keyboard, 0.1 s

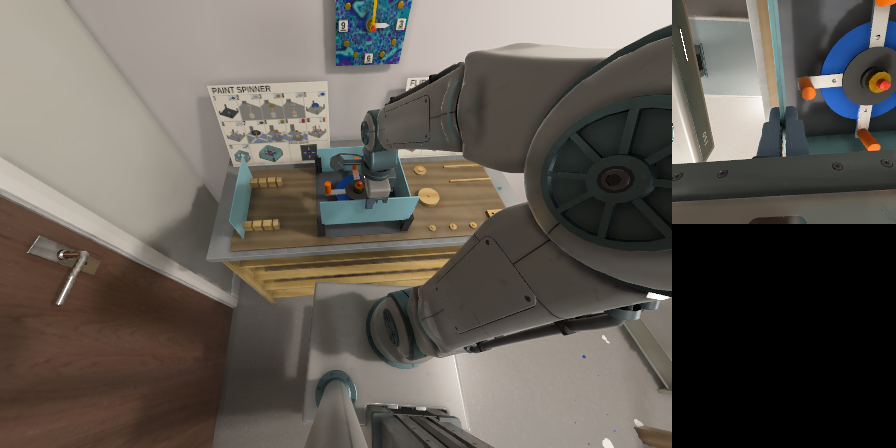R 88 483 354, 0 100 0, -7 0 100, 3. Base. Camera 661, 0 86 51, 100 0 0

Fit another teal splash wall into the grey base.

> f15 x3
